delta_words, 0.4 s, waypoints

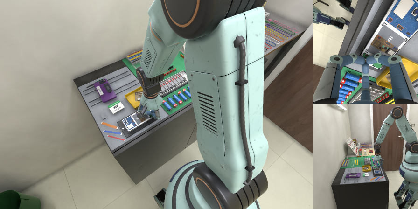R -22 617 377, 0 100 0, -56 0 83, 4, tips 0 -11 133, 9 5 133, -8 4 133. Camera 643, 0 82 57, 100 0 0

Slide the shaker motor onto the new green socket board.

R right 0 close 4t500502499i496498498m504498497
